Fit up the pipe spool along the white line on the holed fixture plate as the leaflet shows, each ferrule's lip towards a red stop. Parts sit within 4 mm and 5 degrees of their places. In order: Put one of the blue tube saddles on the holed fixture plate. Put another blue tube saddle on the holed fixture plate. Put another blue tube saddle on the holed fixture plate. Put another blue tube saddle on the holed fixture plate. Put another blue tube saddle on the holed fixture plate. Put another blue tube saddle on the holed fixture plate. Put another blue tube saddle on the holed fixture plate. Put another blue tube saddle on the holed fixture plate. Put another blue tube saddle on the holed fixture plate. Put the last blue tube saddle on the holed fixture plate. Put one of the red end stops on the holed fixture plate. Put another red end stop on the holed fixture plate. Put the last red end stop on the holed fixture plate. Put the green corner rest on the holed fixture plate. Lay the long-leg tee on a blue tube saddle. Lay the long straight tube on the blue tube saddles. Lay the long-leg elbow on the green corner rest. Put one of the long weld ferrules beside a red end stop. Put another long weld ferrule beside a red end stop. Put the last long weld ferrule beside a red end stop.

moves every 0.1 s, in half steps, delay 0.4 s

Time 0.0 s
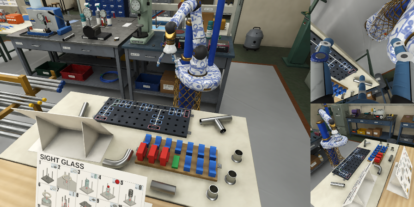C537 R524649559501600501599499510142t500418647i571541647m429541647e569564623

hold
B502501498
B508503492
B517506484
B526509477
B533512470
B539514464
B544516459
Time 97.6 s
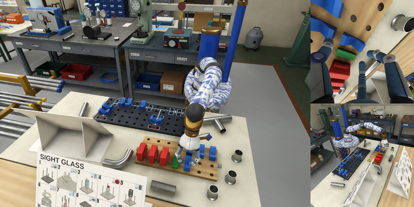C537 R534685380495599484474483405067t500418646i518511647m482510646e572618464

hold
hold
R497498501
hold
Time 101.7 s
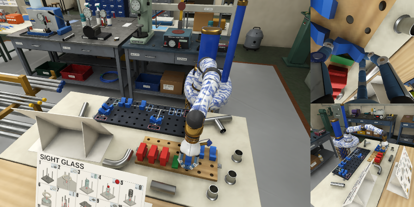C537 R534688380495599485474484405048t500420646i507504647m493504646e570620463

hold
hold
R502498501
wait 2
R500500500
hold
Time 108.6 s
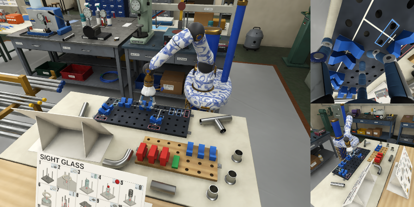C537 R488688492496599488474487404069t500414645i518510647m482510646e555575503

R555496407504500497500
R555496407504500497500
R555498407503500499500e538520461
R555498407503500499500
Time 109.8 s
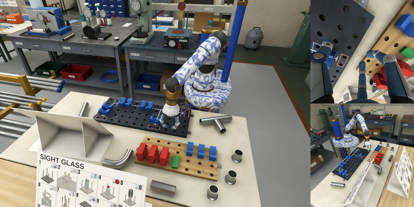C537 R521684434499600497474497404066t500418646i518510647m482510646e579586482

R552512412501500498500
R539520432501500498500
R526526455
R514518478
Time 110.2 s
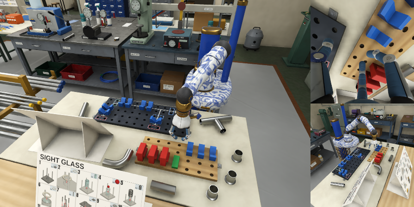C537 R532685414500600499473499404066t500418646i518510647m482510646e582597473

hold
hold
hold
R499506502502498501500
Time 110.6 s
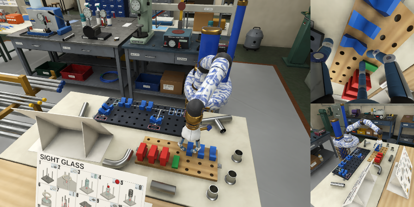C537 R540689402500600501473501404066t500418646i518510647m482510646e582605468

R499514502
R499524502
R498528499
R498524499
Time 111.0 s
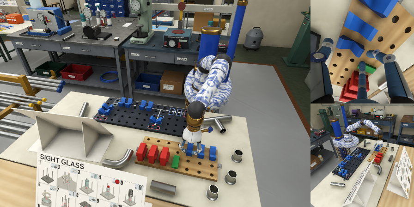C537 R540689401500600500473500404066t500418646i518510647m482510646e582606468

R500518500
R501510503
hold
hold
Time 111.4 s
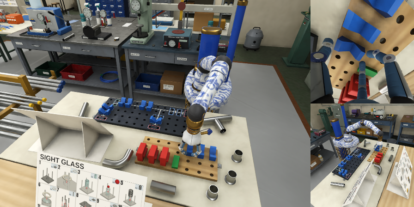C537 R540695401500600501474501403066t500418646i518510647m482510646e581608467

hold
Rt500512501i492495501m508495501
hold
Rt500512500i492495500m508495500
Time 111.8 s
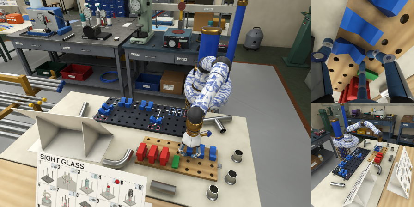C537 R540696402500600501474501403066t500418646i518510647m482510646e582608467

Rt500510499i489492497m509493498
Rt500510500i488491495m510491497
Rt500508502i491491496
Rt500508504i495492497m505491497
R500500500t500511506i498492498m503492498
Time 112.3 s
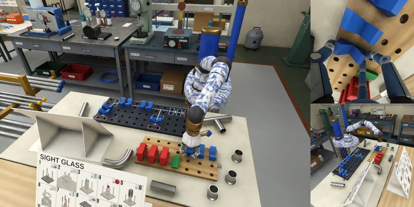C537 R540696402500600501474501403054t500426646i513509649m488509648e582608467

Rt500512506i500493498m501492498
hold
hold
hold
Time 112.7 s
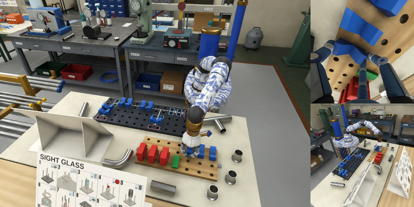C537 R540696402500600501474501403049t500425645i508508648m491507649e582608467

R500490500
R500478500
R500462500
R500454500
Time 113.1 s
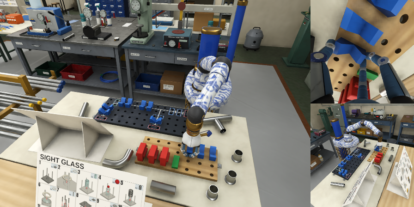C537 R540696402500600501474501403051t500424648i509508648m491508649e582608467

R499466502
hold
hold
hold
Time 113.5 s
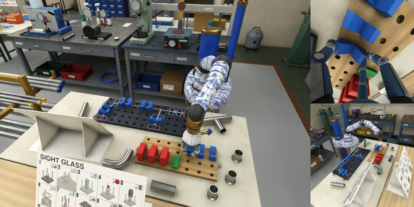C537 R540691402500600501474501403051t500424648i509508649m491508649e582605468

R493490526
R487484556e517456524
R484482584e522440536
R480486600
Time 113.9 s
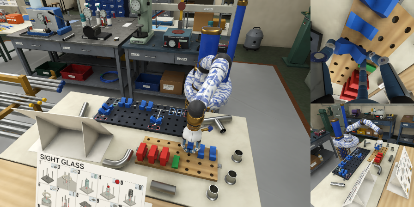C537 R540688402500600501474501403051t500424648i509508649m491508649e582605468

R477490610
R476494612
R476496612502500501500
R475498613
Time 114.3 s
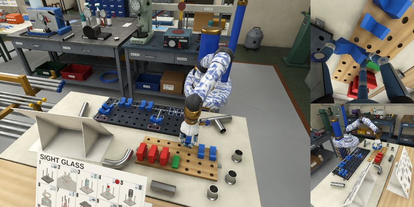C537 R538685415500600500474500403051t500424648i509508649m491508649e585592476

R475498613502502501500e497456550
R476500612e495462549
R477504610502500501500e488464550
R475506611e482466552
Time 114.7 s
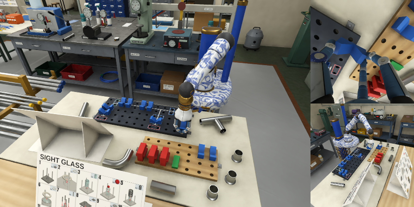C537 R533684438500600500474499403051t500424648i509508649m491508649e585580488

R474508612502500501500e480470548
R477512605e481478542
R482520583502500501500e481488524
R487528556e482500504
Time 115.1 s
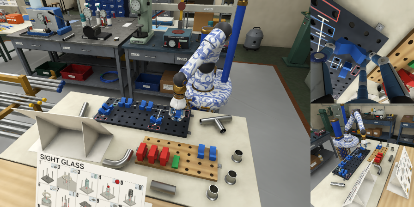C537 R528685462499600499474499403051t500424648i509508649m491508649e582571499

R493520528e488502496
Re496502495
R499500502
hold
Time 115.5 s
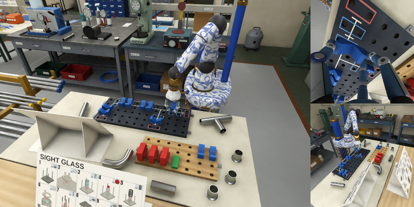C537 R524688481499600499474498403051t500424648i509508649m491508649e577568505

hold
R499502502
R499504502
R499510502
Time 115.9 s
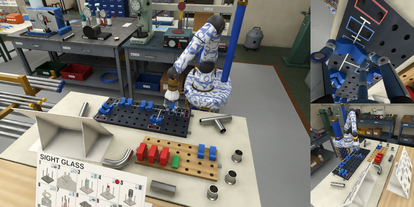C537 R523690484499600499474499403051t500424648i509508649m491508649e577569505

R499514502
R499516502
R500514500
R500514500
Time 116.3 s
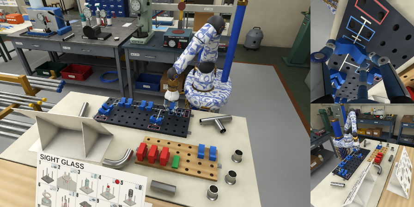C537 R523691484498600499474499403051t500424648i509508649m491508649e576569504

R500512500
hold
hold
hold
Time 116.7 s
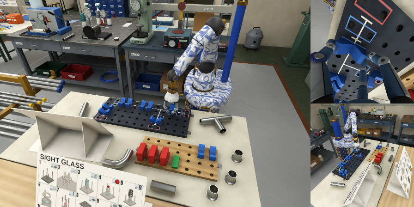C537 R523695484498600500474499403051t500424648i509508649m491508649e575570502

Rt500499500i507503500m493503500
Rt500498501i508504500m492504500
Rt500500502i509503499m491503499
Rt500501502i509503499m491503499
Rt500496499i502500500m498501500
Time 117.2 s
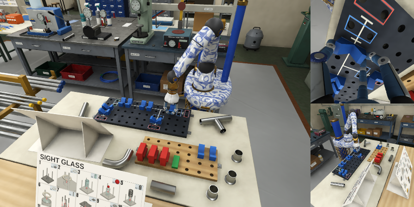C537 R523696484499600500474499403052t500424648i510509648m490509649e574571501

Rt500491496i498499501m502500501
Rt500488494i496499501m504499501
Rt500497498m502498499
Rt500504501i500499499m500499498
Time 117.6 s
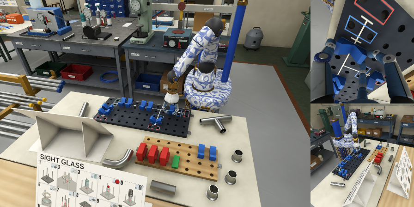C537 R523696484499600500474499403067t500421649i519512648m481512648e574571501

R500500500t500506502m499499498
Rt500504501i502499498m498500499
hold
R500496500
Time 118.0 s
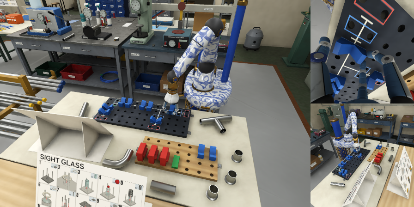C537 R523696484499600500474499403067t500414645i516511648m484511648e574571501

R500474500
R503452495
R514450464
R526464432
R533478409e534514473
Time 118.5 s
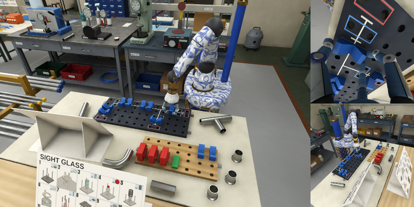C537 R523695484499600500474499403066t500418646i518510646m482511647e575570503

R534486403e532520460
R535490401499500497500e526524459
R535494401
R537496402
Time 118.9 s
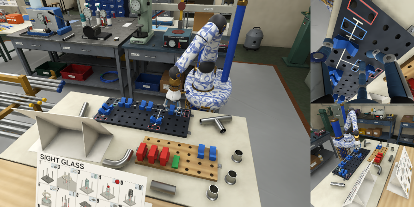C537 R527686474498600500474499403066t500418646i518510646m482511647e582569503

R538496400
R535498401
R535500401
R537500402498500499500
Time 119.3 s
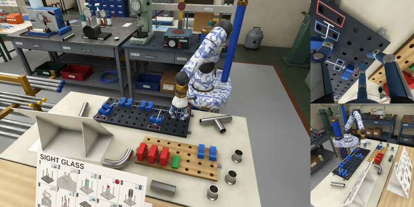C537 R534684454499600500474500404066t500418646i518510646m482511647e587575494

R537502402e513548453
R535504401e511552452
R535506401e504556453
R534508403e496560455
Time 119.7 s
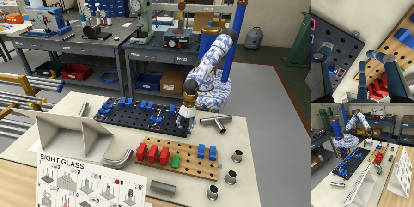C537 R542684432499600501474501404066t500418646i518510646m482511647e590583484

R531510408e491564457
R525520430e489554465
R515526454e490542475
R506518476496500498500e496524487
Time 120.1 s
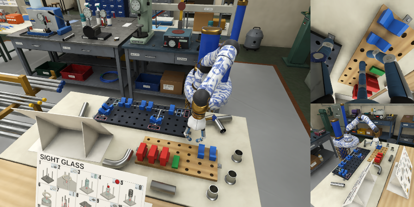C537 R549685412500600501474501404066t500418646i518510646m482511647e591596474

Re499506497
hold
hold
hold
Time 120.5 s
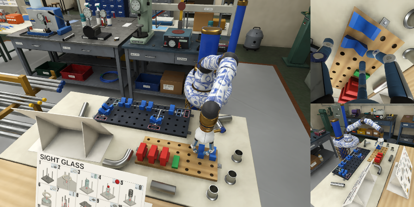C537 R554689398500600501474501404066t500418646i518510646m482511647e589606468

hold
R500506500502500501500
R500514500
R500524500
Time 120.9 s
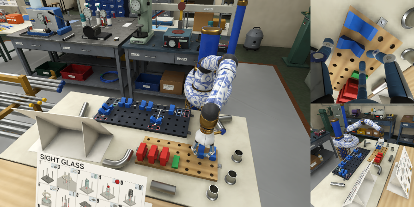C537 R554689398500600500474500404066t500418646i518510646m482511647e589605468

R500528500
R498524499
R500518500
R500510500
hold
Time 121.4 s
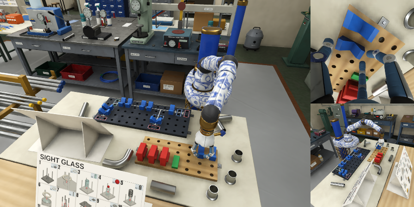C537 R554693398500600501474501404066t500418646i518510646m482511647e589607467

Rt500497499
Rt500498500
Rt500508501i492496501m508495500
Rt500512501m509495500
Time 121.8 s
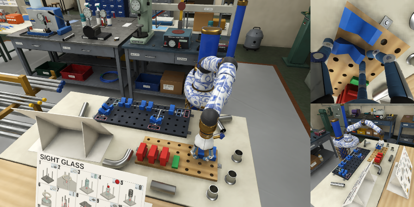C537 R554696398500600501473501404066t500418646i518510646m482511647e589609466

Rt500511500i492495500m508495499
Rt500513499i493495498m507495498
Rt500514500i490492496m509492497
Rt500514501i488490494m511490495
Rt500512504i488487492m511487493
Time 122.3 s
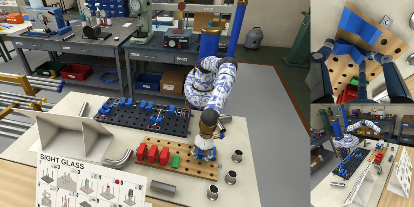C537 R554696398500600501473501404055t500423646i513508648m488508648e589609467

Rt500512506i489485491m511485491
Rt500512506i492484491m508484491
hold
hold
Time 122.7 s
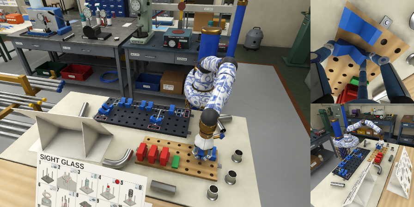C537 R554696398500600501473501404048t500426644i508508648m492508648e589609467

hold
Rt500511502i502501501m498501500
Rt500516502i504502501m498502500
Rt500520501i505502500m497502499
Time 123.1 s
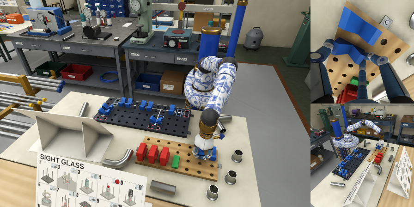C537 R554697398500600501473501404048t500420645i507504646m492504647e589609467

Rt500519501i505497500m498497499
Rt500516502i503492499m499492498
Rt500513504i501487498m500487497
R499500497500500500500
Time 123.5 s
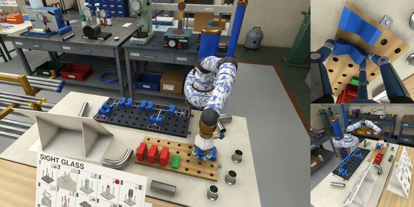C537 R554696398500600501473501404050t500425646i509509647m491509647e589608467

hold
Rt500504502i498496499m502496500
Rt500503502i496493498m503493499
Rt500504503i495491498m504490499
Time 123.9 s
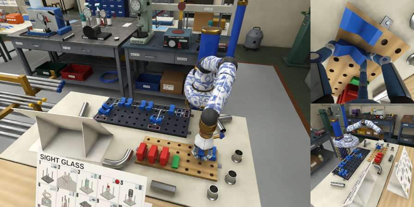C537 R554696398500600501473501404050t500426645i510508647m490508647e589609467

Rt500507503i494488496m505488497
Rt500510503i493488495m505488496
R499492502t500515503i493488493m506488494
R499478502
